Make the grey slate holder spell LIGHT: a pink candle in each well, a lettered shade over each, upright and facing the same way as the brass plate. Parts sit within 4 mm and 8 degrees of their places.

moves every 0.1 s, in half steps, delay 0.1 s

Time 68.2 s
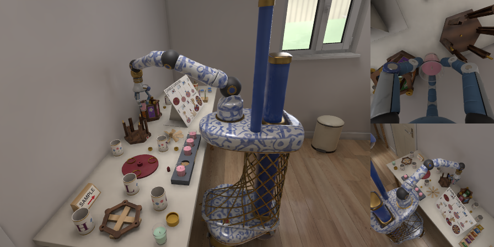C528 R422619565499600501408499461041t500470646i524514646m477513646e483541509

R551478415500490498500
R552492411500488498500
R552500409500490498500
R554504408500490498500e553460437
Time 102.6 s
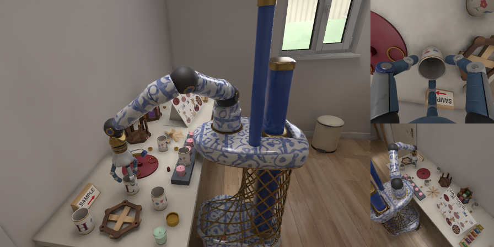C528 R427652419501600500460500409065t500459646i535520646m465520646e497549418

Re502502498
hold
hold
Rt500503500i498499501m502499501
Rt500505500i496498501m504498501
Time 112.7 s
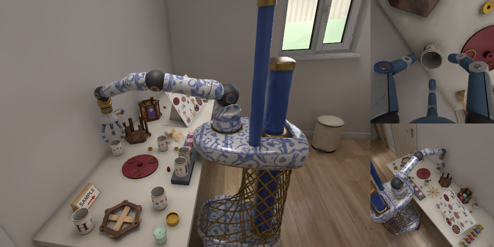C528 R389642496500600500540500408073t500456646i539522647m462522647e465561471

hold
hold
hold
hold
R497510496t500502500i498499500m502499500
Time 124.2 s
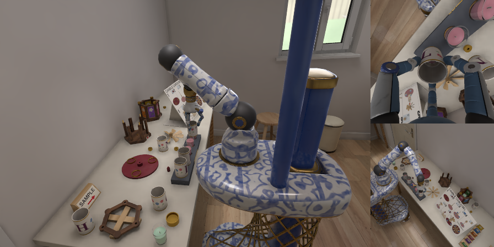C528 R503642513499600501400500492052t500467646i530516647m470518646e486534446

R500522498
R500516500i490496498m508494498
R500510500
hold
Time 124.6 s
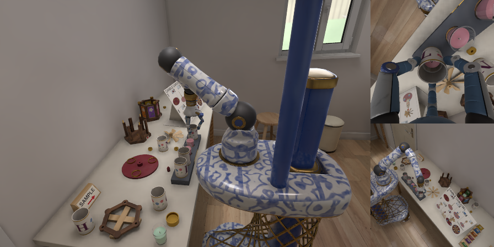C528 R503646513499600502400500492052t500467646i529517647m469517646e486536448

hold
Rt500505499i494496498m507496498
Rt500502500i498499500m502499500
Rt500499500i501500500m500501500
Rt500499500i501501500m499501500
Rt500498500i502501500m498501500
Rt500498500i502501500m498501500
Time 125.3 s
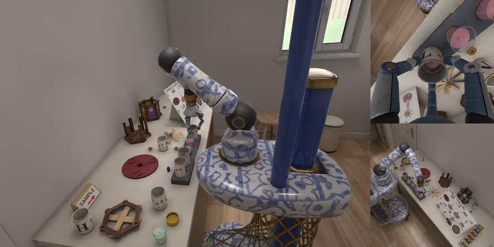C528 R503646512499600502400499492057t500464647i531518647m467518647e486536448

Rt500494500i506503500m495503500
Rt500493500i506504500
R500500500m497502500
Ri502501500
hold
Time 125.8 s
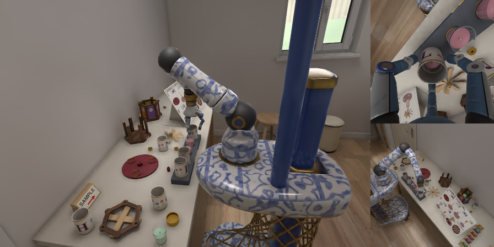C528 R503646512499600502400500492069t500457647i537522647m463521647e486536448

hold
R500488500t500498500i502501500m498502500
R500476498
R499460494
R498450486e507476466
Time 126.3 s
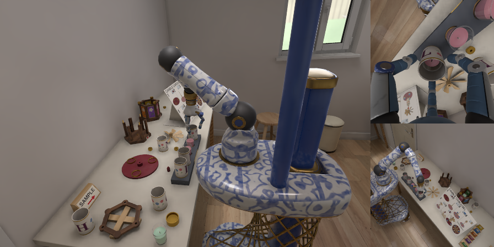C528 R503642512499600502400499492072t500456647i538522647m462522646e487533445

R491456469
R482468450500500498500
R476482427
R471494410e505476420
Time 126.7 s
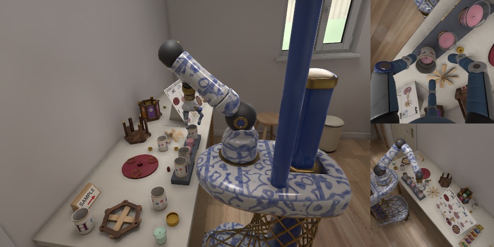C528 R500634504499600502400500492073t500456647i538522647m461523646e489526433

R467498402e506480414
R465500398498500498500e514480415
R466500396e520482414
R467500398e524486415
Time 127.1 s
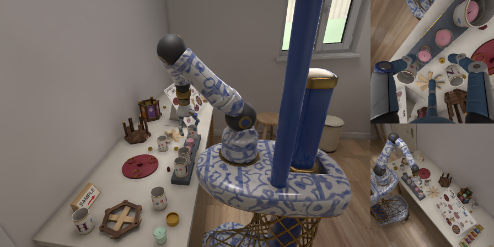C528 R492634482500600502400500492073t500456647i538522647m461523646e492522413

R467500398498498498500e529490416
R466500396e532494415
R467500398e533498419
R466500396e537502421
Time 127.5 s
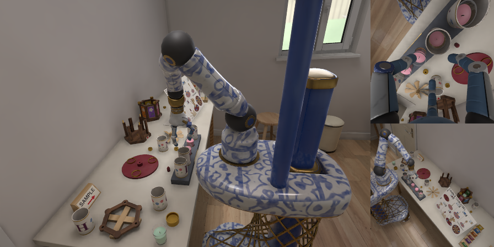C528 R484634460500600502400500492073t500456647i538522647m461523646e499520394

R467500398498500498500e540506424
R467500398e543510430
R467500398e542512434
R467502398e542514438
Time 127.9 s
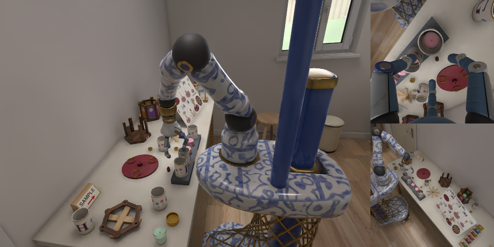C528 R477634437500600502400500492073t500456647i538522647m461523646e508523377

R467504398e539516445
R465504398498498498500e536520447
R465506400e531522454
R468508406e526522461
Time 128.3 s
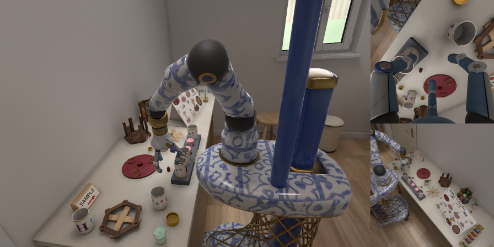C528 R469634415501600502400501491073t500456647i538522647m461523646e517527364

R475514421e515522469
R478522439e504522477
R485528460e494520487
R492530477e488516492
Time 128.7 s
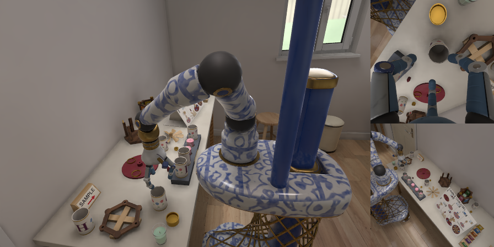C528 R463638399500600501400501491073t500456647i538522647m461523646e519532358

R496524490e487512496
R497516496498500500500e489508498
hold
R500502500
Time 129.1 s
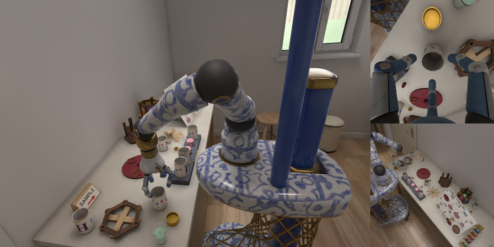C528 R462643397500600500400500491073t500456647i538522647m461523646e517534357

hold
hold
hold
R498508502t500502500i498499499m502499500
R498520502t500505499i493496498m506496499
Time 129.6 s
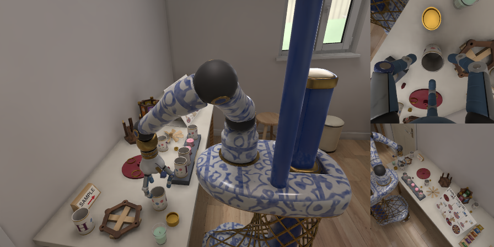C528 R462644397500600500400500491073t500456647i538522647m461522646e516535357

R498530500500498500500t500501500i498499500m501499500
R500534500t500501500m501500500
R500530502t500499501i502501501m499501501
R500524502498500502500
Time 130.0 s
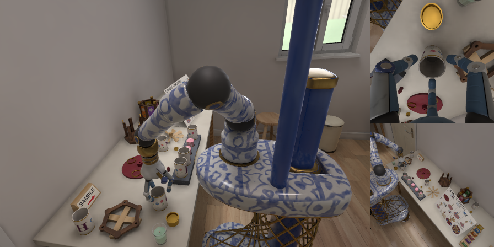C528 R462651397501600500401501490068t500458647i536521647m464521646e512538357

R500512500
R500502500500500500500
hold
R500500500
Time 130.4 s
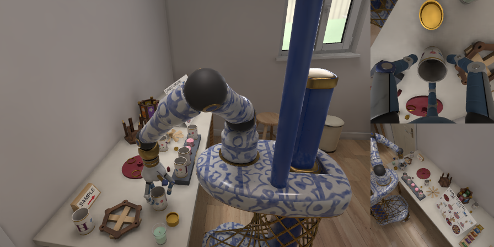C528 R462653397500600500400500490068t500458647i536521647m463521647e511538357

Rt500504500i497498500m503498500
Rt500506500i495497500m505497500
Rt500506500
Rt500507500i495497500m505497500
Rt500507500i495497500m505497500
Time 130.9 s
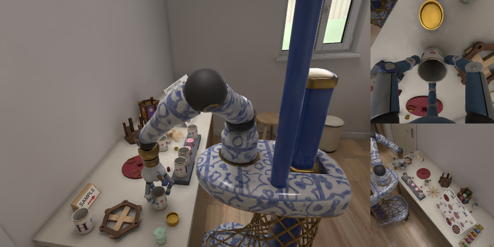C528 R462653397500600500400500490057t500464647i532518647m468519647e511538357

Rt500502500i499500500m505497500
Rt500503499i498498499m502499499
Rt500506498i493495498m506496498
R500498500t500510497i489493497m509495497
R500490500t500509497
R500478502e514492500
